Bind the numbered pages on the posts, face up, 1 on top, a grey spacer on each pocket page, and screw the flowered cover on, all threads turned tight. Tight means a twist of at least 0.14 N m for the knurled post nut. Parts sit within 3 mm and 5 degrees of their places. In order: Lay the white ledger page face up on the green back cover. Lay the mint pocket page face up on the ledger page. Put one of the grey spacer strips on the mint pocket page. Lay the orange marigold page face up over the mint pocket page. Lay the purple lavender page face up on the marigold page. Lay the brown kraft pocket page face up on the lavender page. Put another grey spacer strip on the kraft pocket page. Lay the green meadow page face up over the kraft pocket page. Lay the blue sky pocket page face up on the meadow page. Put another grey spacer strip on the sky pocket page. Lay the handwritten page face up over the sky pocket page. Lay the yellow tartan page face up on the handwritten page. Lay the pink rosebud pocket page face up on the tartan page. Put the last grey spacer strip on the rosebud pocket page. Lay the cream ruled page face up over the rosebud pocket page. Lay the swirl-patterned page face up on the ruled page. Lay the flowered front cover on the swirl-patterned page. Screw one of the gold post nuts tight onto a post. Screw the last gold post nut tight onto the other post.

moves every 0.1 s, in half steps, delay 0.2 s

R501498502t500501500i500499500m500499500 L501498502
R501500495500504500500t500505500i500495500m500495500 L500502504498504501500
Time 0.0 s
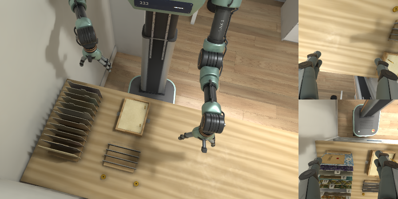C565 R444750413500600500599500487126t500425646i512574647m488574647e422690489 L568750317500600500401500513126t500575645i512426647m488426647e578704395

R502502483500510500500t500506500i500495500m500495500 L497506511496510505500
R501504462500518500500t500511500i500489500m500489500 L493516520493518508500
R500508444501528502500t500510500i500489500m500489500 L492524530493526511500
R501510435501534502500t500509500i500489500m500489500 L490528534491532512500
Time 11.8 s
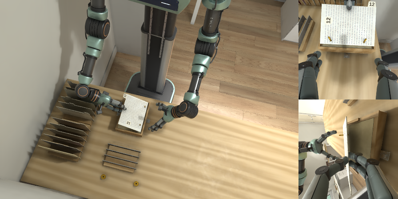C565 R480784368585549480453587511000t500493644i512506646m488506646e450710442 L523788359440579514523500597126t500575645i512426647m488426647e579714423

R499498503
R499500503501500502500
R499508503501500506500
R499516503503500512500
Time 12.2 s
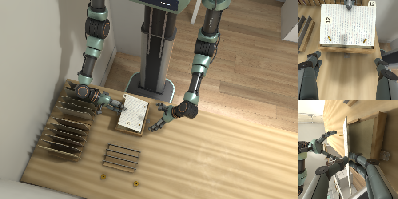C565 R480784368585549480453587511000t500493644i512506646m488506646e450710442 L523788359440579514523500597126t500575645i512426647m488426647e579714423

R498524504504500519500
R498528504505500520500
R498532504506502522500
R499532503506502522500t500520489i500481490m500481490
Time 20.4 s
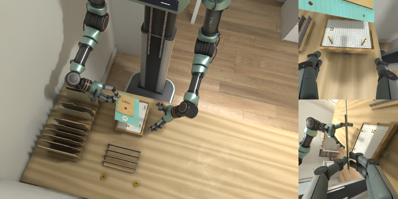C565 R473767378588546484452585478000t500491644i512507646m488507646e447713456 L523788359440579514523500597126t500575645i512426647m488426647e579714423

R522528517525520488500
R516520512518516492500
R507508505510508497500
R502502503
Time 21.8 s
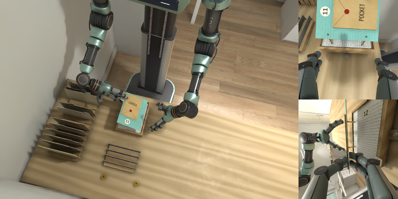C565 R482777381589541478460591509000t500491644i512507646m488507646e453714459 L523788359440579514523500597126t500575645i512426647m488426647e579714423

R497514502501500506500
R498516504501500509500
R499514503501500509500
R499508503501500506500
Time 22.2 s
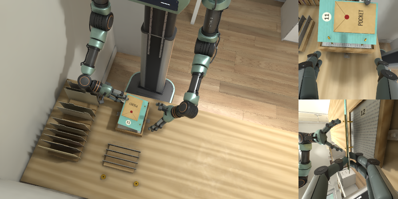C565 R482781381588543478459590510000t500492644i512507646m488507646e453714458 L523788359440579514523500597126t500575645i512426647m488426647e579714423

hold
hold
hold
hold
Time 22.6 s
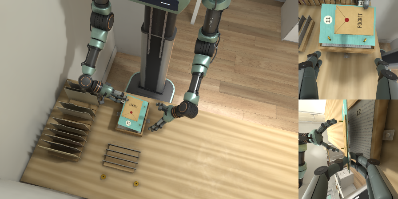C565 R482783381586546479455589510000t500492644i512507646m488507646e453714458 L523788359440579514523500597126t500575645i512426647m488426647e579714423

hold
hold
R498498504
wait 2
Rt500521489i500481490
R499500503501500502500 L500496500t500496500i500504500m500504500
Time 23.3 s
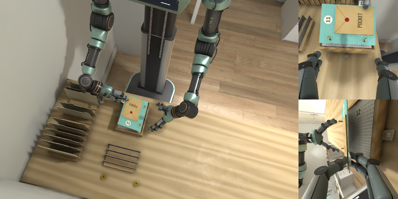C565 R482783381586546478455589510000t500492644i512507646m488507646e453714458 L523788359440579514523500597126t500575645i512426647m488426647e579714423

R499508503502500508500 L502492487499498494500t500495500i500505500m500505500
R499516503503500512500 L505484469496494486500t500492500i500508500m500508500
R497522502504500519500 L510472446494490478500t500489500i500511500m500511500
R497526499505500520500 L515464426492488470500t500490500i500511500m500511500
R498530501506500522500 L517460414492486466500t500492500i500511500m500511500
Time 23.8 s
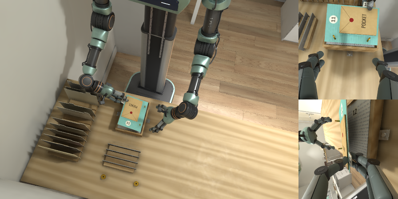C565 R482786381583552479449585512000t500492644i512508646m488508646e454714458 L524786354445583512520500598117t500568646i512434647m488434647e578714421

R497532502504500523500 L518456407490484462500t500494500i500511500m500511500
R497526502503500521500 L516458412491484464500t500495500i500511500m500511500
R498520504505500516500t500515493i500484492m500485493 L514460420490486467500t500494500i500511500m500511500
R498512504503500510500t500505498i500494497m500494497 L512468437492490474500t500493500i500511500m500511500
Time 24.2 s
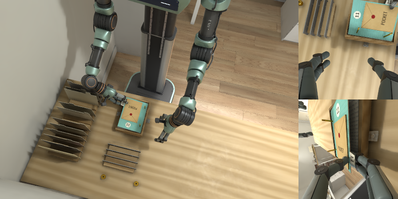C565 R481793381574565481437576514000t500493644i512509647m488509647e457714458 L528778335467594501510502599092t500557646i512448647m488448647e572713412

R498508504501500506500t500499501i500500499m500500499 L508478458494492482500t500492500i500511500m500511500
R500508504t500498500i500501499m500502499 L505490481497496490500t500491500i500512500m500512500
R499508505501500502500t500498500i500501499m500503499 Lt500491500i500512500m500512500
R491506508502500508500 L498498501t500491500i500512500m500512500
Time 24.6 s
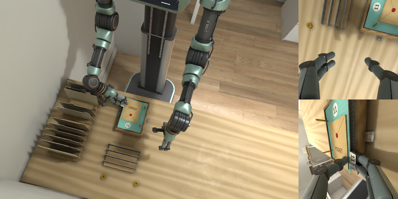C565 R481794381570569482432572515001t500491644i512510647m488509648e459714457 L531772323483598495503506600070t500548646i512461647m488461647e565709402

R483504510505500513500 Lt500491500i500513500m500513500
R472500512507500519500i500502501m500504501 Lt500489500i500513500m500513500
R468490512506500522500m500505501 Lt500488500i500513500m500513500
R471464510506500518500i500501500m500506502 Lt500487499i500506499m500506499
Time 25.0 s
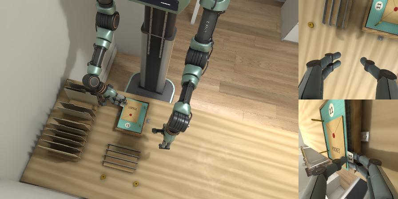C565 R478795382565575484427567517005t500487645i512511647m488508645e460714459 L531772323483598495504506600044t500537646i512476647m488476647e565709402

R481438511503500510500t500501500i500501500 Lt500487499i500505499m500505499
R494420522t500500501i500500499m500501500 Lt500487500
R507414535501500502500t500498501m500499499 Lt500498499i500504499m500504499
R513412546 Lt500492496i500509497m500509497
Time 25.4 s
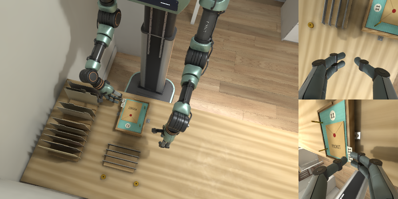C565 R472786384556582486421558519006t500489644i512513647m488513647e462715464 L531772323483598495504506600019t500522645i512486646m488486646e565709402

R517418550m500499500 Lt500497499i500501500m500501500
R519422553 Lt500490498i500504499m500504499
R518430547 Lt500486495i500507497m500507497
R514446536 Lt500503501i500497501m500497501
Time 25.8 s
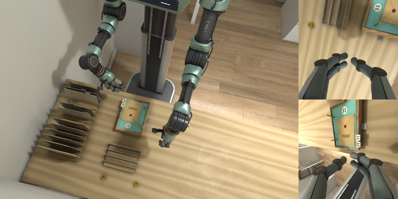C565 R474771392555582486420557520007t500488645i512512646m488512646e468714475 L531772323483598495504506600007t500515643i512491645m488491645e565709402

R510464524 Lt500506503i500494502m500494502
R505480513 Lt500507504i500493503m500493503
hold
hold
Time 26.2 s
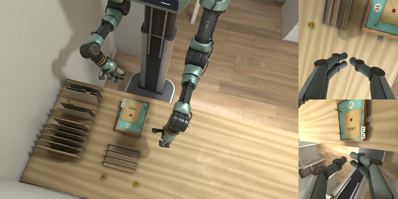C565 R477758400555582486420557519007t500487645i512512646m488512647e473712482 L531772323483598495504506600007t500513644i512489646m488489646e565709402

R499500503
hold
hold
hold
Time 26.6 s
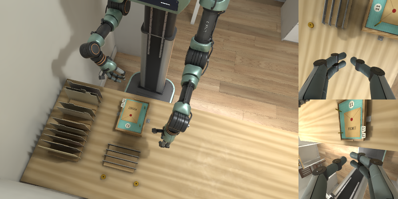C565 R477758400556582487420557519007t500487645i512512646m488512647e473712482 L531772323483598495504506600010t500514645i512487647m488487647e565709402

R502500503 L500498504
hold
R501498502
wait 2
B500498495
B499493482
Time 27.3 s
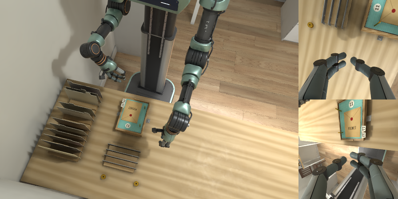C565 R477758400556582487420557519007t500487645i512512646m488512647e473712482 L531772323483598495504506600010t500514645i512487647m488487647e565709402

B498485464
B497479448
B497476439
B496475438
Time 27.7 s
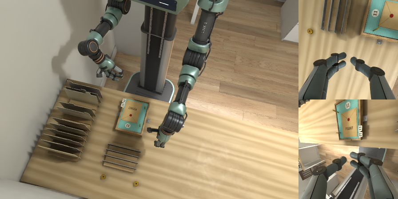C565 R473758403554582484421557524007t500487645i512512646m488512647e471712486 L522773324482598496509506599010t500514645i512487647m488487647e559709401

B497478445
B498484459
B499492478
hold
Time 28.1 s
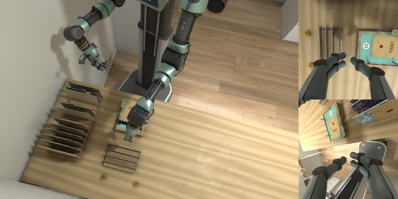C565 R451759418552582474427558537007t500487645i512512646m488512647e467712499 L486772331483599498526506596010t500514645i512487647m488487647e538709400

hold
hold
L498498501
hold
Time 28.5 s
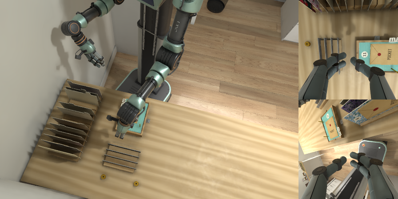C565 R449758422550582472428557539007t500487645i512512646m488512647e466712502 L480772333483598499530506595010t500514645i512487647m488487647e534709401

hold
hold
hold
hold
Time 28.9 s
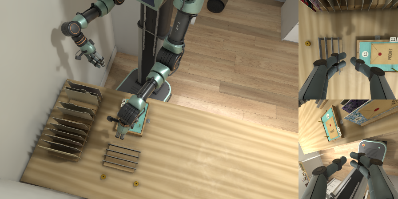C565 R448758422550582473428557539007t500487645i512512646m488512647e466712502 L480772333483598499529506595010t500514645i512487647m488487647e534709400

hold
R501500502 L501500502
R499510503e499512498 L499508503e499510498
R499526503e499530498 L499524503e499528498
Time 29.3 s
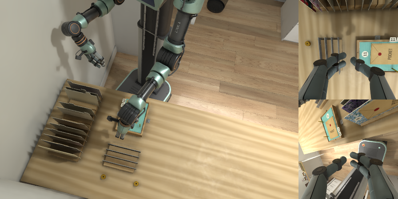C565 R449758421550582473428557540007t500487645i512512646m488512647e466712502 L480772333482598499529506595010t500514645i512487647m488487647e534709400

R501542502e497542499 L501542502e499542498
R501550502e497546499 L501550502e499544498
R501548502e498542501 L501548502e499542498
R501542502e500542500 L501540502e499542498
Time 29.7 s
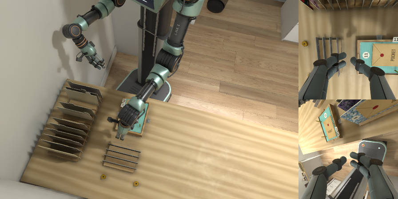C565 R449764422550582473428557540007t500487645i512512646m488512647e466717502 L480778333483598499529506595010t500514645i512487647m488487647e533714400

R501528502e501540497 L501526502e500540500
L501508502
hold
hold
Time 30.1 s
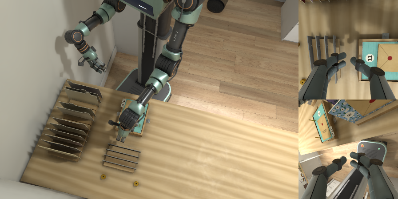C565 R449773422550582473428557539007t500487645i512512646m488512647e466726502 L480787333482598499530506595010t500514645i512487647m488487647e534723400

hold
hold
L500502488498498497500
L501508474495496491500
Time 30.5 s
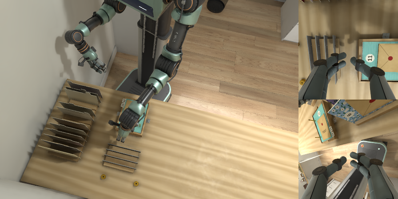C565 R449773422550582473428557539007t500487645i512512646m488512647e466727502 L480787333482598499529506595010t500514645i512487647m488487647e534724400

L500514461492492486500
L500516452488490484500
L502514455488492484500
L503510468493494488500
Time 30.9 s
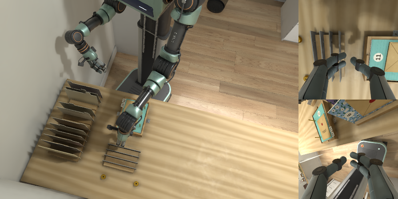C565 R449773421550582473428557539007t500487645i512512646m488512647e466727502 L481789326490599495526508596010t500514645i512487647m488487647e530722397

L503504485496496493500
hold
hold
hold
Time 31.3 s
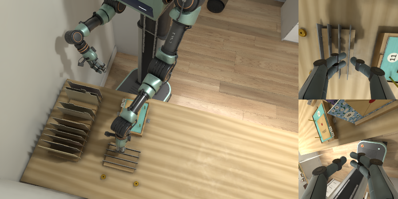C565 R448773421550582473428557540007t500487645i512512646m488512647e466727502 L481791320498599490523510597010t500514645i512487647m488487647e525718392

L498516501
L497532499
L497536499
L499530498t500496500i500504500m500504500
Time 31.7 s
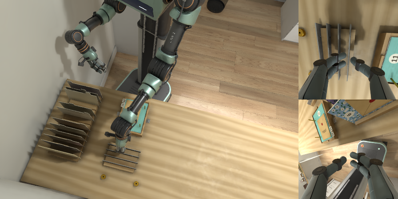C565 R449773422550582473428557539007t500487645i512512646m488512647e466727502 L481794320498599490523510597010t500514645i512487647m488487647e525718391

L501518502498502501500i500505500m500505500
Lt500495500i500505500m500505500
Lt500495500i500505500m500505500
L501496502t500499500i500502500m500502500
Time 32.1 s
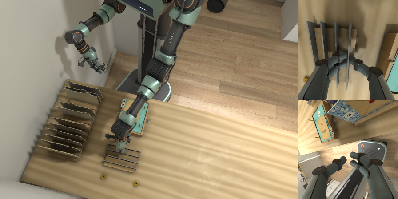C565 R449773421550582473428557540007t500487645i512512646m488512647e466727502 L481800320498599490524511597003t500510645i512491647m488491647e523716389

L501482502t500492496i500507497m500507497
L501462502503498501500t500483491i500514493m500514493
L508442507506494503500t500477486i500518490m500518490
L517430513514486508500t500479487
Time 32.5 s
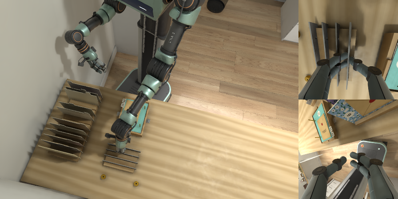C565 R449773422550582473428557539007t500487645i512512646m488512647e466727502 L481798320497599489524511597000t500509646i512492647m488492647e524717390

L529438522522476515500t500478488i500518491m500518491
L538452529532468519500t500479488
L544462532538464522500
L544464532538464522500
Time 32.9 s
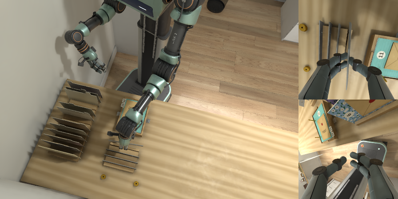C565 R448773422550582473428557539007t500487645i512512646m488512647e466727502 L484785323490600501510500599000t500507644i512493646m488493646e530719391

L542466533536464523500
L542466536536464523500
L543472538538464522500
L537480536538464522500
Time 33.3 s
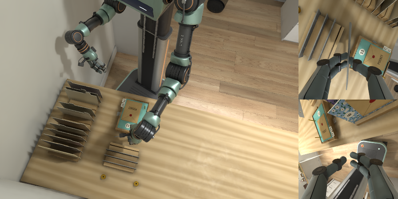C565 R449773421550582473428557540007t500487645i512512646m488512647e466727502 L493777331471593522486474595000t500507644i512493646m488493646e545720389

L535488537536464523500
L531496538536464523500
L528506540536464523500
L524514542536464523500
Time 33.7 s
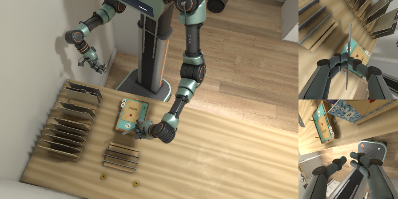C565 R449773421550582473428557539007t500487645i512512646m488512647e466727502 L500774338450580534470447579000t500507644i512493646m488493646e562719389

L521520544536464523500
L519526545536464523500
L519528545536464523500
L519530545536464523500
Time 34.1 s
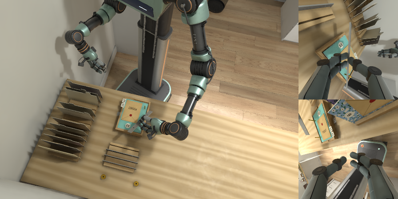C565 R449773421550582473428557539007t500487645i512512646m488512647e466727502 L505777347429560537463423552000t500507644i512493646m488493646e574718395

L518528543535466521500
L516528539533468520500
L511520531525474515500
L507514524518482511500
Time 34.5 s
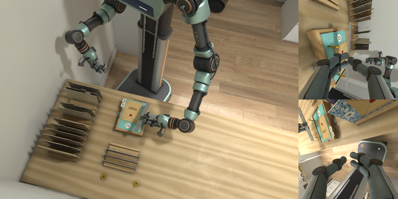C565 R449773421550582473428557540007t500487645i512512646m488512647e466727502 L508783355412538529467408520000t500507644i512493646m488493646e579719403

L504504514
hold
hold
hold
